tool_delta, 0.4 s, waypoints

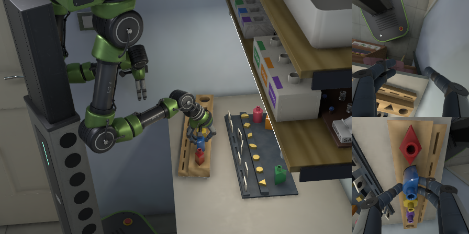R 35 1202 1501, -2 98 21, -100 -2 0, 26, tips 0 -23 145, 12 21 147, -12 19 146. L -220 1169 1812, 0 100 0, -19 -1 98, 60, tips 0 39 145, 12 -38 146, -12 -38 146. Base. Camera 2108, -3 59 81, 100 5 0

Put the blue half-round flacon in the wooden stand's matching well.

R502500510500500500486t500513495i500488496m500489496 L500500500500500500501t500501500i500500500m500500500 B500500500
